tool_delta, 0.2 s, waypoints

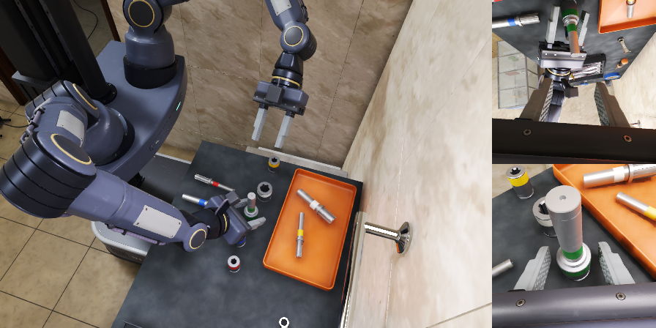R 18 811 392, 62 61 48, 61 0 -79, 56. L 51 634 488, -30 61 -74, 84 -20 -50, 49. Camera 844, 0 83 55, 100 0 0

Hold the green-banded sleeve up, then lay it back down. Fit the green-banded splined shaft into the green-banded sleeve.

R500500499500501499500 L500500500500500499500
